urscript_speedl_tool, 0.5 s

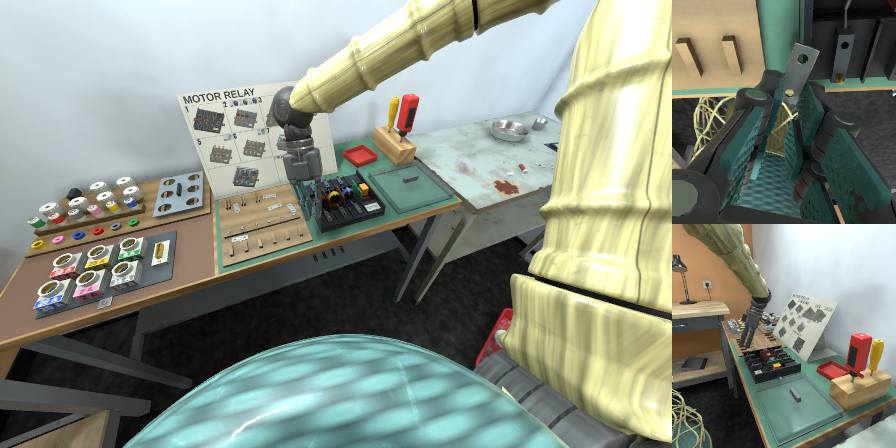R -59 401 412, 13 92 -36, 99 -12 6, 14. Camera 482, 0 74 67, 100 0 0

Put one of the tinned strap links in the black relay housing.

speedl(in_tool([0.028, 0.145, 0.009, 0.04, 0.25, -0.57]), a=5)
rq_move(254)
